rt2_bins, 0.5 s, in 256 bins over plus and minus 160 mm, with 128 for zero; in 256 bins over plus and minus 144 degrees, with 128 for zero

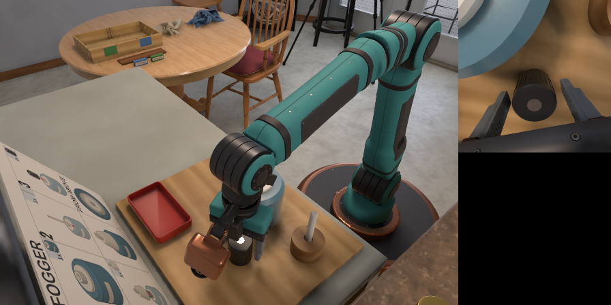R 747 -182 47, 0 0 -100, -8 100 0, 70. Camera 1109 20 635, -65 -41 -63, -53 85 -1

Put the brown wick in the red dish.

0 126 127 155 128 127 127 93
